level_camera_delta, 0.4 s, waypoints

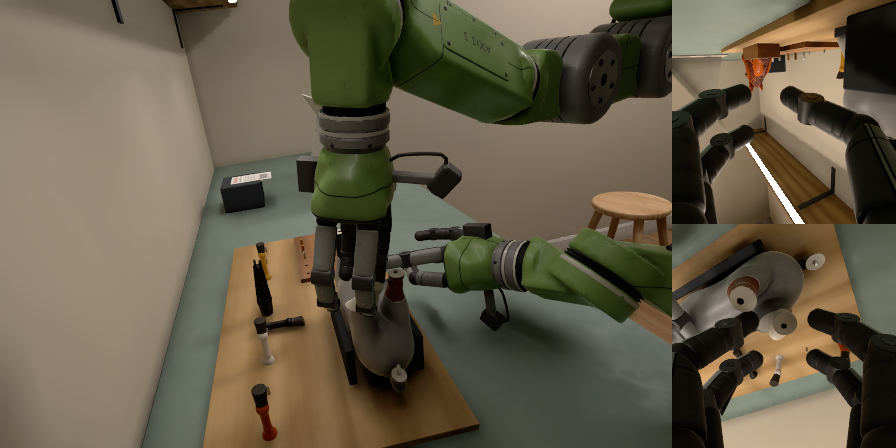R -4 217 351, -8 99 7, -28 5 -96, 36, tips 18 -26 147, 18 26 146, -18 26 146, -18 -26 146. L 79 280 526, -64 22 74, -77 -7 -64, 21, tips 18 4 145, 18 -33 147, -18 -33 146, -18 107 125. Base. Camera 359, -5 38 92, 99 12 0

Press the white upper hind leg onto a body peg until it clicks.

R500478499500489502501t500500500i500501500m500500500r500500500 L502513499505499493501t500500500i500500500m500500500r500499501 B500500500
